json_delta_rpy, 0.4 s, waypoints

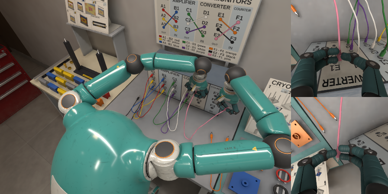R 502 -327 159, 10 -4 -99, 43 90 1, 3, tips 0 -14 130, 12 6 131, -12 6 132. L 520 -163 170, 20 11 -97, 7 99 12, 3, tips 0 11 129, 12 -8 130, -12 -10 131. Base. Camera -116 -351 868, 52 43 -74, 55 -83 -10

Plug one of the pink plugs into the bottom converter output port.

{"right": {"position": {"x": 0.6, "y": -10.2, "z": -76.0}, "rotation": {"roll": 0.0, "pitch": -0.1, "yaw": -0.3}, "grip": 0.00, "thumb": {"thumb_x": 0.0, "thumb_y": 13.5, "thumb_z": -8.0}, "index": {"index_x": 0.0, "index_y": -10.0, "index_z": -6.0}, "middle": {"middle_x": 0.0, "middle_y": -12.0, "middle_z": -7.0}}, "left": {"position": {"x": 2.6, "y": -10.9, "z": -94.0}, "rotation": {"roll": 0.0, "pitch": 0.0, "yaw": -0.5}, "grip": 0.00, "thumb": {"thumb_x": 0.0, "thumb_y": -13.4, "thumb_z": -8.7}, "index": {"index_x": 0.0, "index_y": 10.8, "index_z": -6.1}, "middle": {"middle_x": 0.0, "middle_y": 12.4, "middle_z": -7.3}}, "base": {"forward": 0.0, "left": -0.3, "turn_left": 0.0}}
